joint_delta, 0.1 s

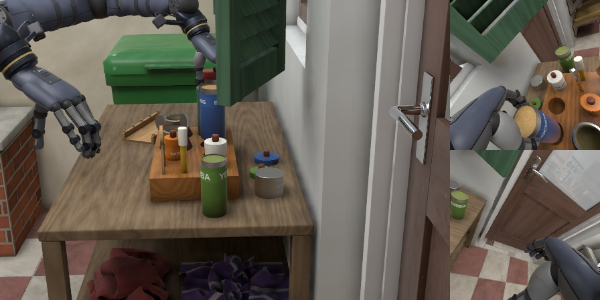R joints 106 57 -92 124 70 -80 69, 500 -200 973, 0 0 -100, 100 -1 0, 87, tips 16 -4 124, 21 97 125, 4 98 125, -12 98 121, -28 98 106. L joints 102 68 -99 94 95 -55 -1, 585 347 928, 0 0 -100, -90 44 0, 55, tips 15 -11 124, 24 -81 126, 6 -81 126, -10 -42 56, -22 -42 51. Torso joints 583. Base. Camera 1026 -1064 1321, -26 90 -35, 96 28 -1

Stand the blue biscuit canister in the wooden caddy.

R500501500500500500500501t500500500m500501500r500500500l500501500 L486503500503504511481486t501478497i499512499m500512498r500500500l501500500 B500500500
